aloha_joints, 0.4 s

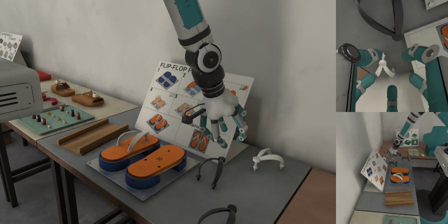R joints 22 44 108 2 3 -37, 618 -230 131, 39 -16 -91, 91 23 35, 58, tips 0 -37 147, 35 -11 147, 22 30 146, -21 30 147, -35 -11 147. Torso joints 802. Base. Camera -12 -563 459, 69 63 -36, 68 -73 3
[0.392, 0.760, 1.888, 0.043, 0.061, -0.642, 0.37, 0.000, -0.037, 0.147, 0.035, -0.011, 0.147, 0.022, 0.030, 0.146, -0.021, 0.030, 0.147, -0.035, -0.011, 0.147, 0.802, 0.000, 0.000, 0.000]

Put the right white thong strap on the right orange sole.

[0.414, 0.845, 1.683, 0.040, 0.309, -1.048, 0.37, 0.000, -0.037, 0.147, 0.035, -0.012, 0.146, 0.022, 0.030, 0.146, -0.022, 0.031, 0.147, -0.035, -0.011, 0.147, 0.802, 0.000, 0.000, 0.000]
